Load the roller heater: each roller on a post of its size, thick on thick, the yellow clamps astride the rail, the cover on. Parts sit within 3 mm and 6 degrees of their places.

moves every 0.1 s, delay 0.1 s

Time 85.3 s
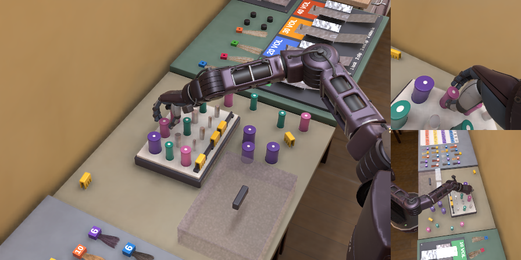C545 R476741498474596490422486561031t512517604i520560606m505560605r492534547l482535543e572691493

R485481494500498500500t501505499i499495499m500497499r500499507e488494495
R479486493500497501500t500503500i500497500m500497500r500500505e481492492
R481492494t500506499i500497499m500498499r500500501e483496493
R487495495t500499500i500501500m500501500r500500501e488498495
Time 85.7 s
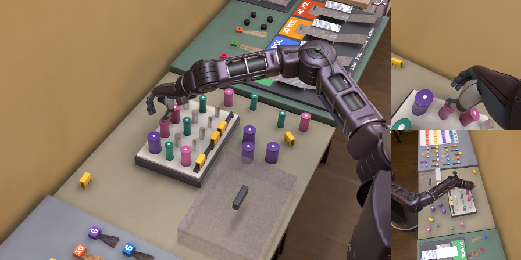C545 R471734497474596489421485559025t513520604i520557605m505558605r492534555l482532550e568687492

R495498497500499500500t500500501m500500501
Rt500499501m500500501
R500499499
hold
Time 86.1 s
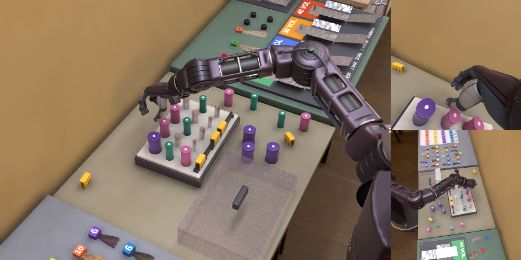C545 R467733496474596489420485558025t512521605i520558605m505559606r492534556l482533550e565687490

hold
B500500505
B501499520
B502499537
B503499548
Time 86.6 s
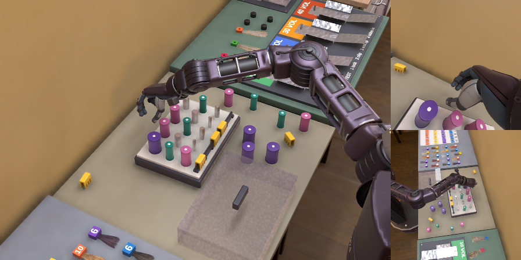C545 R465733493474596488419485556024t513521605i520558605m505558606r492534556l482533550e562687489

B503499546
B502499533
B500500514
hold
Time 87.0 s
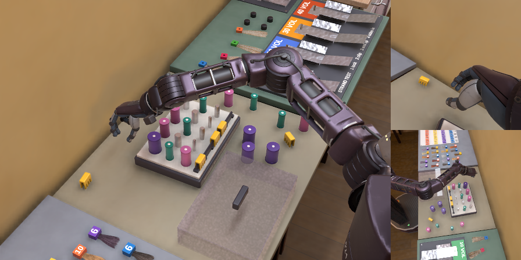C545 R450733475476596485412485546024t513521605i520558605m505558606r492534556l482533550e548687484

hold
hold
hold
hold
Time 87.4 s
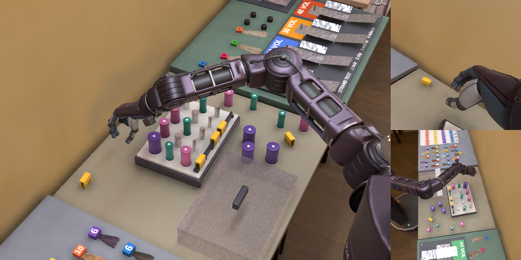C545 R450733475476596485412485546024t513521605i520558605m505558606r492534556l482533550e547687484

hold
R495502496500499500500
R488507493
R476514488500497500500
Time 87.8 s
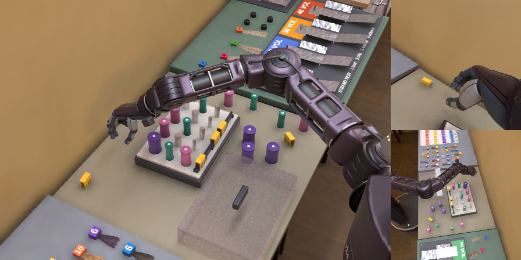C545 R448734474476596485412485545024t513521605i520558605m505558606r492534556l482533550e545687482

R468520484500496501500
R461524480499495501500
R459526479499495501500
R463526481499496501500
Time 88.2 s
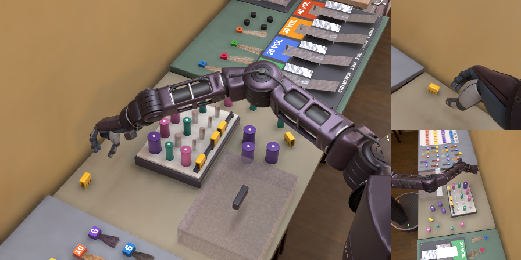C545 R436741468477596482410485540024t513521605i520558605m505558606r492534556l482533550e536691476

R470524485500497501500
R482518491500498501500
R491512495
R497506498
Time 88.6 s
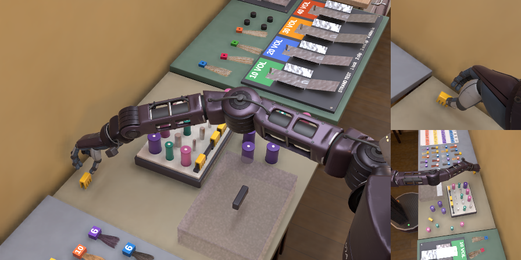C545 R426750463477595481408485537024t513521605i520558605m505558606r492534556l482533550e524700463

hold
hold
hold
R502504499
R502509499
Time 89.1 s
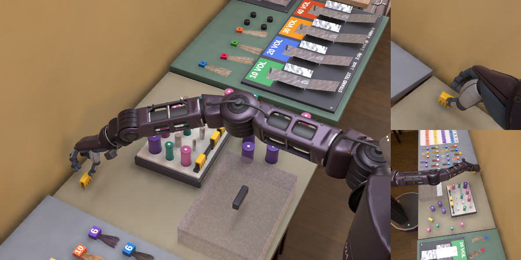C545 R425751463477595481408485537024t513521605i520558605m505558606r492534556l482533550e523701462

R501515499
R501515499t500506500i500495500m500494500
R501511499
R501506499t500506500i500495500m500494500
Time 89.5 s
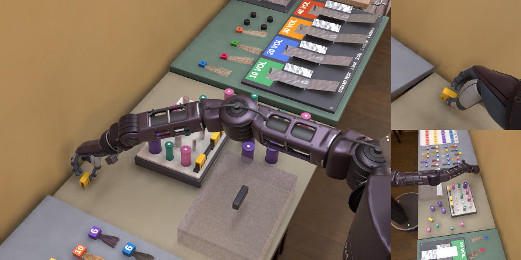C545 R425757463477595481408485537019t513524605i520556605m505555606r492534556l482533550e523705461

Rt500506500i500495500m500494500
Rt500501499i500495500m500498499
Rt500504499i500499500m500498499
Rt501510497i499497499m500496498r500500499l500500499
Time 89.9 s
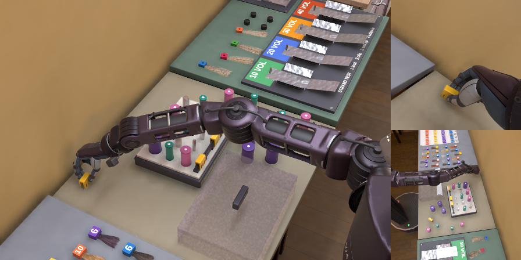C545 R425757463477595481408485537013t513526605i520552606m505552606r492534556l482533550e523705460

Rt501515495i499496498m500494497r500500497l500500498
R501496499t501515495i499494498m500493497
R501489499i499493497m500492496l501500498
R504480493500497500500m499492497r500500498l501500498e505483507
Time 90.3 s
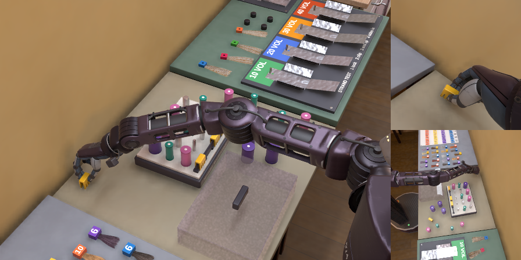C545 R425757463477595481408485537011t513528604i520552605m506552605r492534553l482533548e523705461

R510474484499493501500i499493498r500500498e510480516
R516472474498489501500r500500498l500500498e514478520
R522472466497486501500
R524471459496483501500r500500498l500500498
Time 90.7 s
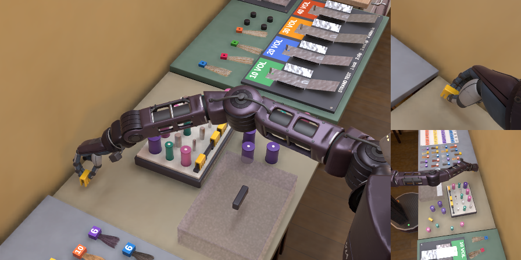C545 R428749458477595478406485530011t513528605i520552605m505551605r492533551l483533546e526699465

R526472455495481501500
R526474454495480500500
R527476454495480500500r500501498l500501499
R526477455496480499500
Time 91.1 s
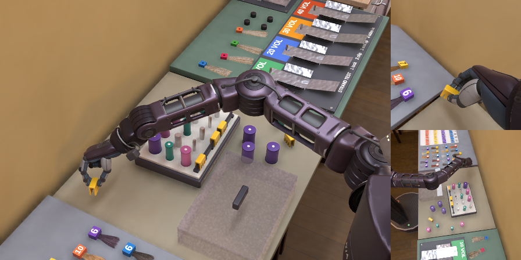C545 R437739442483593469402484509011t513528605i520552605m505551605r492533549l482533544e532693472

R526477455495480499500e505494504
R524480458496482499500
R520485464496485500500
R515491473497489500500
